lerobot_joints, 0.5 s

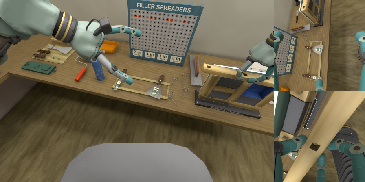R joints 90 66 -80 92 134 -124 -91, 481 -443 305, 1 1 -100, -94 33 0, 37, tips 0 -35 147, 16 15 143, -17 15 143. L joints 78 41 -48 128 -114 90 -111, 422 38 441, 22 -71 -67, -97 -20 -10, 142, tips 0 82 147, 71 -41 147, -71 -41 147. Torso joints 463. Base. Head 0 52. Camera 101 -1 692, 62 0 -78, 0 -100 0
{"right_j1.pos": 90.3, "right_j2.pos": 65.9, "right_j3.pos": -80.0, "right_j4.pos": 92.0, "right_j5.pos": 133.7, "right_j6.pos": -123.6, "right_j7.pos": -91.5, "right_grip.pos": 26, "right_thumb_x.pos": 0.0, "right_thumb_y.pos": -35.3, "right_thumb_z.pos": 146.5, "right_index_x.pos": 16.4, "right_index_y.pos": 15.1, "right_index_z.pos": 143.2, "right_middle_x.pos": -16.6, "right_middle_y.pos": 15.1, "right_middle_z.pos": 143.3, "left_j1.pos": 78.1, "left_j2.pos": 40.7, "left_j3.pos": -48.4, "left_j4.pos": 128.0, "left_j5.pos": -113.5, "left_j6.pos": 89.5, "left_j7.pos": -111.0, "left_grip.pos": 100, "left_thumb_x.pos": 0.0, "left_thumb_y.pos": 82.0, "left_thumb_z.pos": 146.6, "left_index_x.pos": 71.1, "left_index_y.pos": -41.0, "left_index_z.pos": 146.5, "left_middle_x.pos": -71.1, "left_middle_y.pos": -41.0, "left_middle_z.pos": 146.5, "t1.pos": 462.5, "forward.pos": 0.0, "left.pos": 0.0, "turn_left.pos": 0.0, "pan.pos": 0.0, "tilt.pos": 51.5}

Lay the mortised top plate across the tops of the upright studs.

{"right_j1.pos": 85.0, "right_j2.pos": 63.8, "right_j3.pos": -74.2, "right_j4.pos": 71.2, "right_j5.pos": 126.6, "right_j6.pos": -122.7, "right_j7.pos": -115.0, "right_grip.pos": 16, "right_thumb_x.pos": 0.0, "right_thumb_y.pos": -19.9, "right_thumb_z.pos": 141.8, "right_index_x.pos": 12.0, "right_index_y.pos": 6.8, "right_index_z.pos": 140.3, "right_middle_x.pos": -12.2, "right_middle_y.pos": 6.9, "right_middle_z.pos": 140.4, "left_j1.pos": 78.1, "left_j2.pos": 40.7, "left_j3.pos": -48.4, "left_j4.pos": 128.1, "left_j5.pos": -113.5, "left_j6.pos": 89.5, "left_j7.pos": -111.0, "left_grip.pos": 100, "left_thumb_x.pos": 0.0, "left_thumb_y.pos": 82.0, "left_thumb_z.pos": 146.6, "left_index_x.pos": 71.1, "left_index_y.pos": -41.0, "left_index_z.pos": 146.5, "left_middle_x.pos": -71.1, "left_middle_y.pos": -41.1, "left_middle_z.pos": 146.5, "t1.pos": 462.5, "forward.pos": -0.1, "left.pos": 0.0, "turn_left.pos": 0.0, "pan.pos": -0.1, "tilt.pos": 51.5}
